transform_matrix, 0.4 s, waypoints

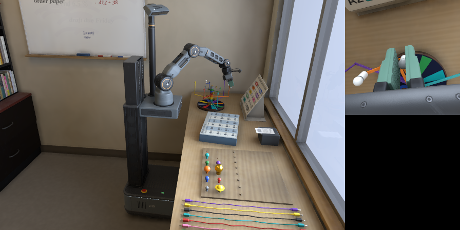R 574 319 208, 39 1 -92, 1 -100 -1, 12. Base. Camera 423 -1931 896, -14 90 -40, 99 15 1
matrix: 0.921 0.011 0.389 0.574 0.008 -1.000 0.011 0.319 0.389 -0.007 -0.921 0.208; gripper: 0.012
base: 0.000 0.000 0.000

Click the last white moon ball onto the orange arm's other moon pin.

matrix: 0.946 0.011 0.325 0.582 0.003 -1.000 0.028 0.317 0.325 -0.025 -0.945 0.190; gripper: 0.000
